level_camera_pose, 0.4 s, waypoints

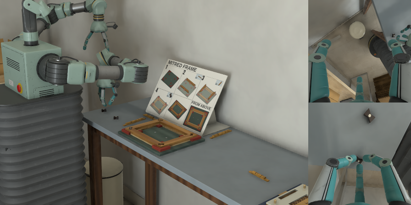R -243 761 2223, 0 100 -1, -96 0 -27, 20, tips 0 -18 146, 15 9 146, -16 9 146. L -300 526 2489, 0 100 0, 61 0 -79, 142, tips 0 82 147, 71 -41 147, -71 -41 147. Base. Camera 816, 0 32 95, 100 -1 0
R439690806500600499404500473020t500500500i500500500m500500500 L425631872500600500561500421142t500500500i500500500m500500500 B500500500

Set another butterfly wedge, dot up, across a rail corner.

R436696811500600500403500477020
